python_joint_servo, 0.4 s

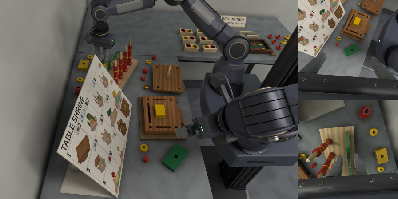R joints 10 54 22 54 -39 79 -56, 630 -244 951, 0 0 -100, 93 -36 0, 26. L joints -15 -12 -29 107 6 77 -88, 333 274 1125, 17 -50 -85, -95 -31 0, 110. Torso joints 515. Base. Camera 532 621 1587, -11 -69 -72, -99 6 10
right.servo_j([0.169, 0.945, 0.380, 0.939, -0.672, 1.372, -0.969])
right.gripper.move(0.026)
left.servo_j([-0.269, -0.213, -0.508, 1.864, 0.109, 1.341, -1.538])
left.gripper.move(0.110)
torso.move(0.515)
base.move(0.000, 0.000, 0.000)

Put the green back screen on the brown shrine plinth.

right.servo_j([0.187, 0.980, 0.367, 0.974, -0.683, 1.302, -0.956])
